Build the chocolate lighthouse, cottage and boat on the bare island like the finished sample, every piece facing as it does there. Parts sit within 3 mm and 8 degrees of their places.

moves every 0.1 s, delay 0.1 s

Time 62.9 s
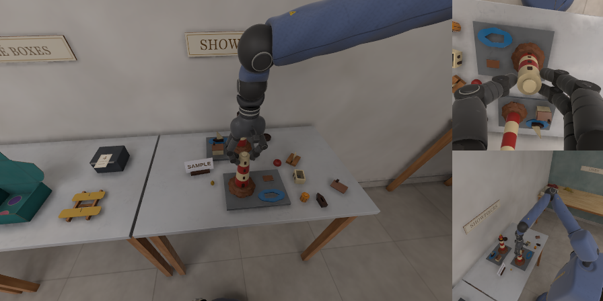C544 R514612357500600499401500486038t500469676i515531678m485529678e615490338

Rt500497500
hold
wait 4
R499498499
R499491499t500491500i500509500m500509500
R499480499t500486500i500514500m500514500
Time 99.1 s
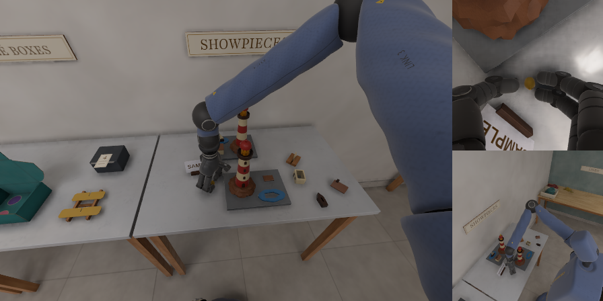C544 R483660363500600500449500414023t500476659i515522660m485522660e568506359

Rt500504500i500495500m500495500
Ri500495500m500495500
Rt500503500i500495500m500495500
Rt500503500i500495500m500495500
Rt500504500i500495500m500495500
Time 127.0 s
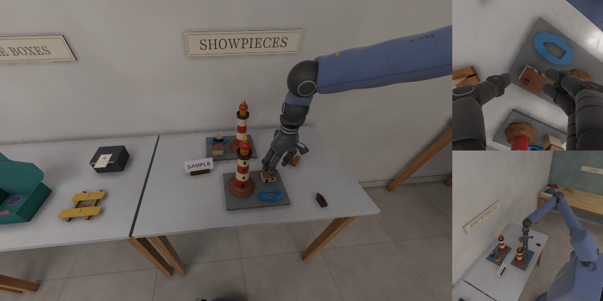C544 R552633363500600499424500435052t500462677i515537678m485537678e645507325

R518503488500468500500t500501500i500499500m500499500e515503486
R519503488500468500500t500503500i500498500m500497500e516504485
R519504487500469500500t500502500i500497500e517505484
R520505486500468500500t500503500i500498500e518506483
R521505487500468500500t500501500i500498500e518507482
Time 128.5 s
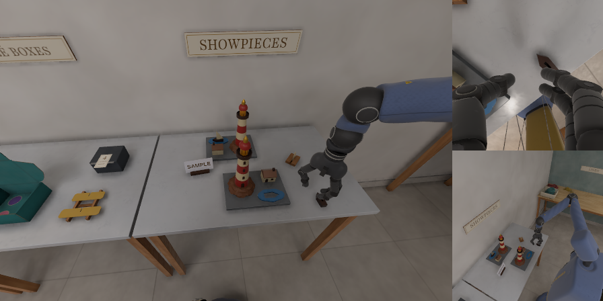C544 R585643343500600500582500443042t500467676i515532678m485532678e673517294

R514504491500468500500
R512504492500468500500
R510505492500469499500
R508505494500474499500
R506506495500479500500e508517490
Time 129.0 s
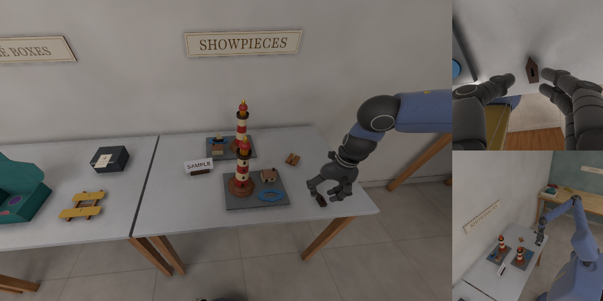C544 R592646340500600500600500493042t500467676i515532678m485532678e677520288

R503503497500488500500e508518492
R501500498
hold
hold
hold
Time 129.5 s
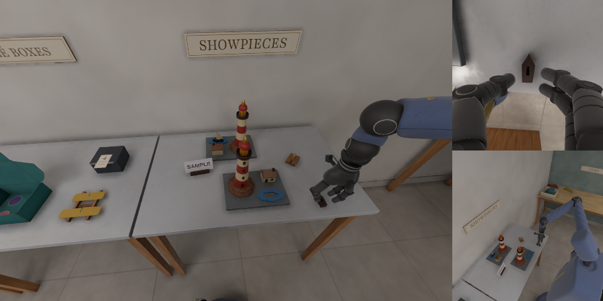C544 R594648338500600500599500513042t500467676i515532678m485532678e679525285

hold
R499503500
R499507500
R499510500
R499510500t500501500
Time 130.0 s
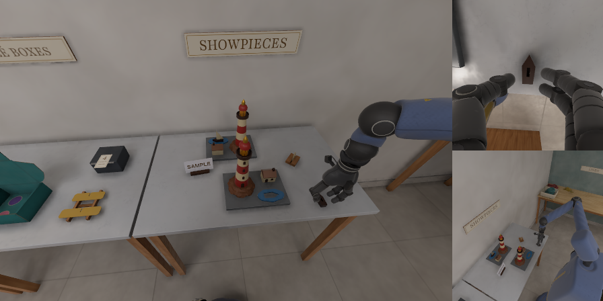C544 R594651339500600500599500513042t500467676i515532678m485532678e679526287

R499508499m500499500
R499505499t500504500i500496500m500496500
R498502499t500505500i500495500m500495500
R498500499t500505500m500495500
Rt500505500i500495500m500495500
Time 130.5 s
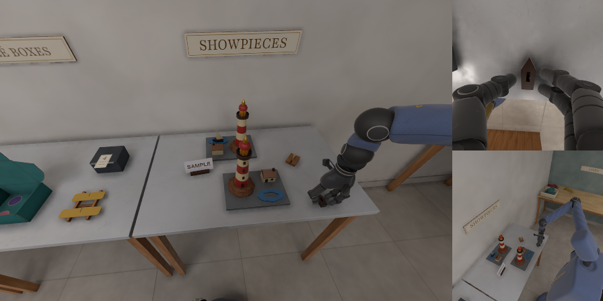C544 R594654339500600500599500513034t500471676i515528678m485528678e679528288

Rt500505500i500495500m500495500
Rt500505500m500495500
Rt500505500i500495500m500495500
Rt500505500i500495500m500495500
Rt500501500i500499500m500499500
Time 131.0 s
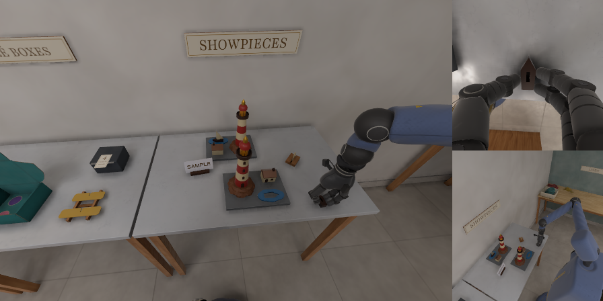C544 R594655339500600500599500513022t500478677i515522678m485522678e679528288

Rt500503499i500498499m500498499
R499497499t500505498i500497499m500497499
R496490499500502500500
R491483500500506500500t500506498i500496499m500496499
R483483501500514500500e492489510
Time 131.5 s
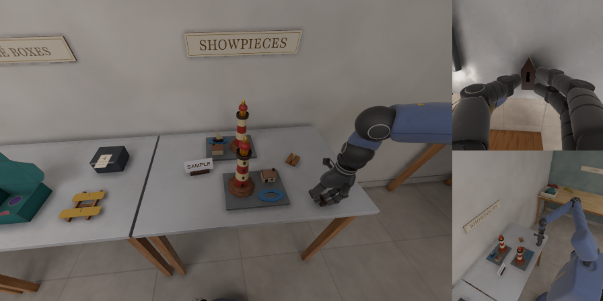C544 R592651339500600501600500508020t500479677i515522678m485521678e678526288

R476487502500523499500m500495499e487489520
R467489503500529499500i500495499e481488529
R459490503500531500500e475487535
R452491504500532501500e469488540
R447492504500533501500
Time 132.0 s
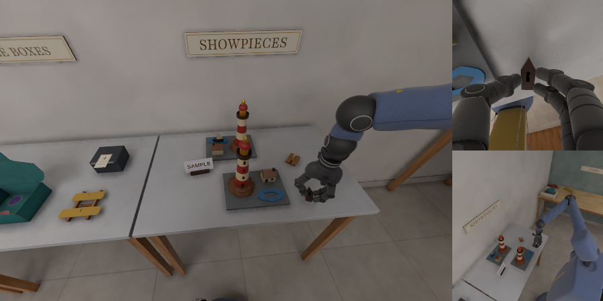C544 R576646340501600500593500464020t500479677i515522678m485521678e670519301

R446492505500533500500
R446494505500533500500e460492543
R448495504500533501500e459494538
R452496503500533501500e462498533
R458498503500532501500e468500527
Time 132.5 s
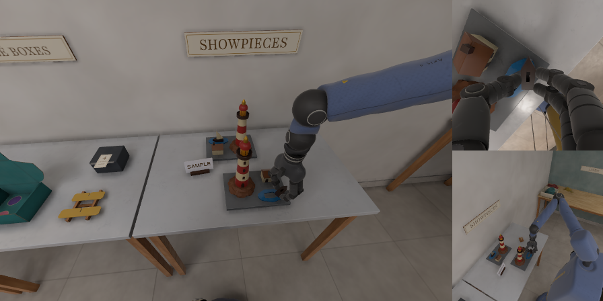C544 R548643343501600500554499416020t500479677i515522678m485521678e647513326

R465499503501530501500
R474502501501526501500
R483504500500520500500
R492503500500511500500
hold
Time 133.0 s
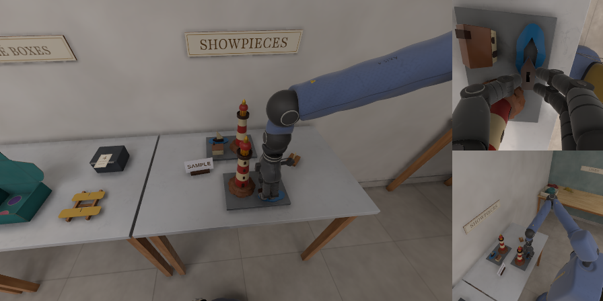C544 R534644344501600500510500400020t500479677i515522678m485521678e631514339

hold
hold
R506500499503500499500
R512502498506501498500
R515504498507501498500
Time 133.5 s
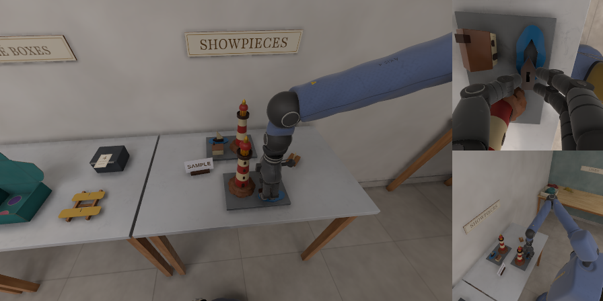C544 R537645344501600504509504400020t500479677i515522678m485521678e633514337

R514504498506501497500e507499496
R509504498504501498500
R504503499
R502505499501500499500
R500505499501500499500
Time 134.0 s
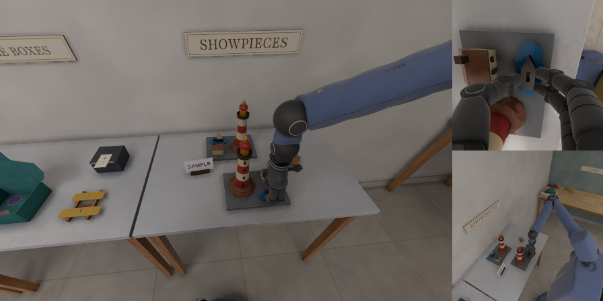C544 R542648344504599510508510401020t500479677i515522678m485521678e634515337

R498503497
R497500496
R497499498496500501500
R499500501493500502500
R500502502491500503500
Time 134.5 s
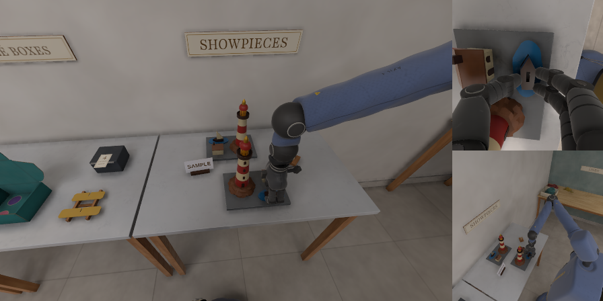C544 R541649344503600506508506400020t500479677i515522678m485521678e635517337

R500502502492500503500
hold
hold
hold
Rt500502499i500498499m500498499
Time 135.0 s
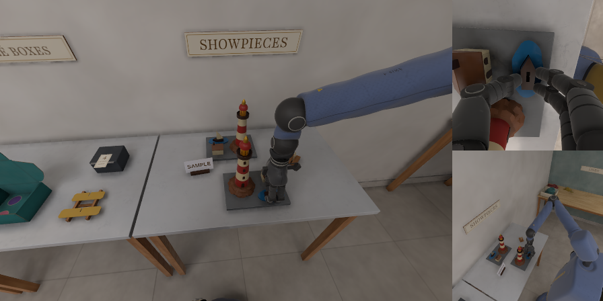C544 R541650344500600499508499400020t500479676i515522678m485521678e638519335

Rt500501500i500500501m500500501
Rt500499500i500502500m500502500
Rt500497500i500503500m500503500
Rt500496500i500504500m500504500
Rt500494500i500505500m500506500
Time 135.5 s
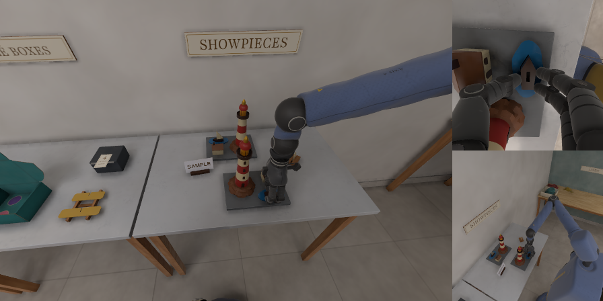C544 R541650344500600499508499400023t500477676i515524679m485523678e638519335

Rt500494500i500505499m500506499
Rt500494500
Rt500497501i500501500m500501500
Rt500500501i500499500
R500492500500501500500t500505500i500496500m500496500
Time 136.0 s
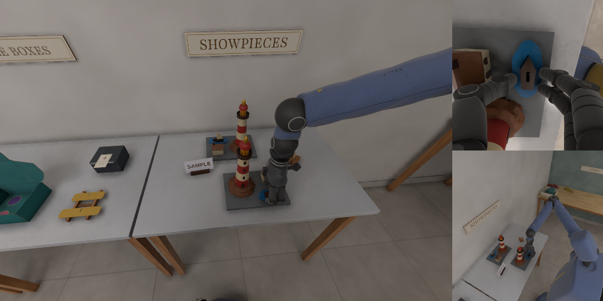C544 R541650344500600499508499400036t500470677i515528678m485528678e638519335

R501482500500502500500i500495500m500495500
R504476502500507500500t500502499i500500501m500499500e508485488
R508476506500514500500t500504499i500498500m500498500
R512480510500521500500t500501500i500498500
R516483513500526500500t500502499i500497499m500498499
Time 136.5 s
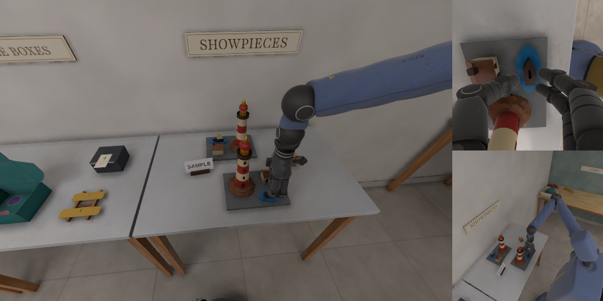C544 R545640347500600499488499401026t500476676i515525678m485524678e643513329

R519486516500529499500t500504499i500496499m500496499e517498484
R520487519500531499500t500500501i500499500m500499500e516497484
R521488521500530500500e517500483
R522490523500530500500t500498501e516503485
R523491526501530499500e514504488
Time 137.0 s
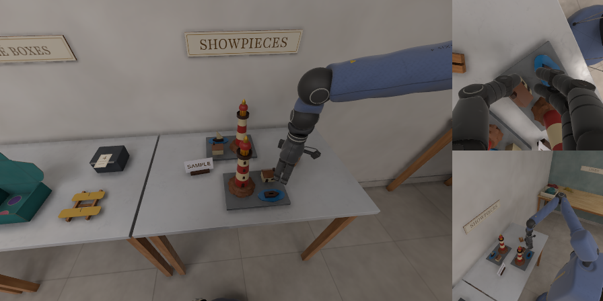C544 R557634358499600498437498423024t500476677i515523678m485522678e652512321

R524492528501530499500e512504489
R523494529501530499500e509505492
R522495530500530499500e507506495
R521496530500530499500e506507497
R520497530501530499500e503506499
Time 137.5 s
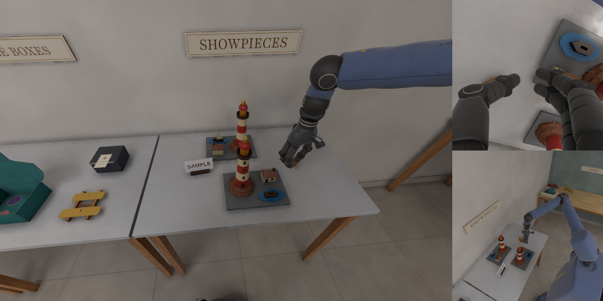C544 R570631375499600499405498470024t500476677i515523678m485522678e656514317

R518499529501530499500e500503501
R516500528501530499500e494492503
R514500527501529499500e492491505
R513500526501530499500
R511502522501530499500
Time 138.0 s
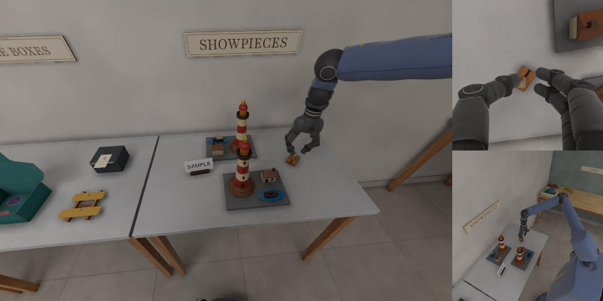C544 R579632390499600500404500527024t500476677i515523678m485522678e654512319

R508502519501529499500
R506503515501526499500e497508506
R504505511500520500500e497508506
R502503506500513500500e499507504
R500501502501506500500
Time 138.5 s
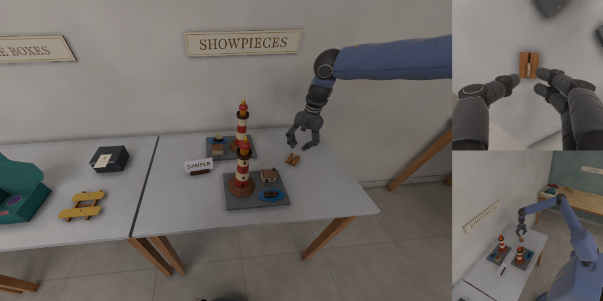C544 R583634398500600499422500563024t500476677i515523678m485522678e652515321

hold
hold
hold
R498505499500497499500
R498513499500495499500
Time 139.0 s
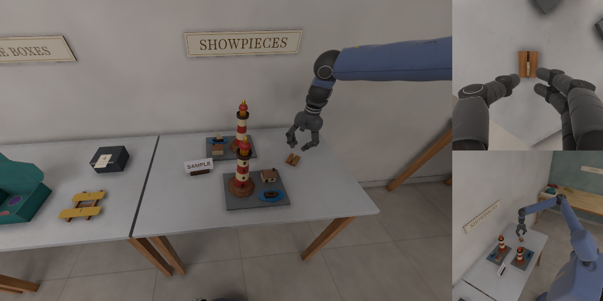C544 R582636399500600500423500564024t500476677i515523678m485522678e652517322

R498519500
R499522499
R499521499e500512504
R499520499500499500500t500501500e500512504
R499516499t500504499i500498500m500498500e499510504
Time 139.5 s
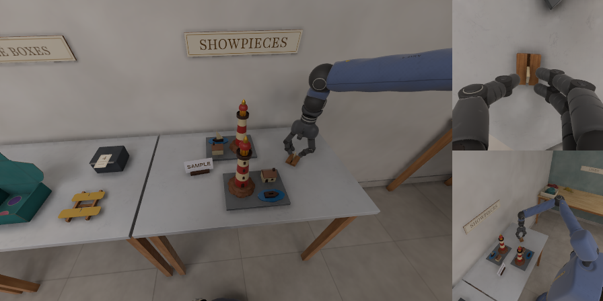C544 R582646399500600500421500562024t500476677i515523678m485522678e651521324

R499511499t500504500i500497500
R499505499t500505500i500495500m500496500
Rt500504500i500495500m500496500
Rt500505500i500495500m500496500
Rt500505500i500495500m500496500
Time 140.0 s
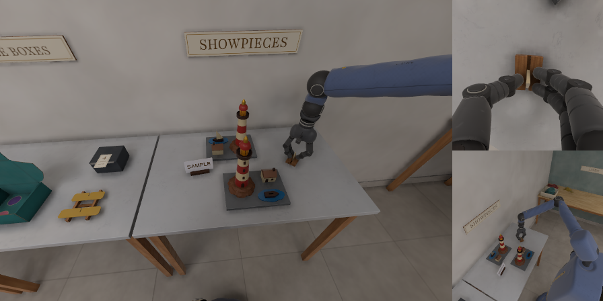C544 R582651399500600500421500561012t500483676i515517678m485518678e651524325

Rt500505500i500495500m500496500
Rt500505500i500495500m500496500
Rt500505500i500495500m500496500
Rt500499500i500495500m500496500
Rt500502499i500498499m500499500
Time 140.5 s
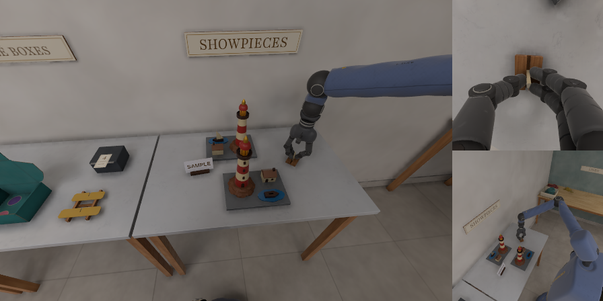C544 R582651399500600500421500561002t500487677i515511679m485513678e651524325

Rt500505498i500497498m500498499
Rt500507497
R499497499i500497499m500497499
R499490499t500505498i500496499
R498482497500498500500
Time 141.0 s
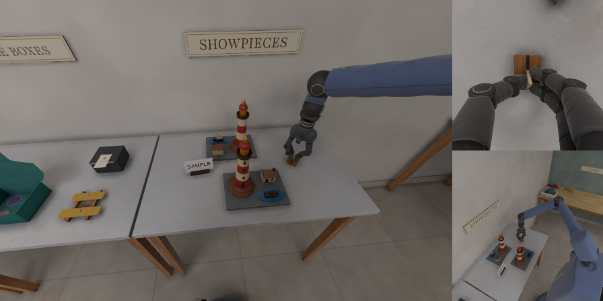C544 R582649399500600500421500561001t500489676i515511678m485514678e651523325

R496479490500492499500m500496498
R495481482499484498500
R493485476498477498500e499486496
R491487473498473497500e498485497
R488488470499470496500e498486497
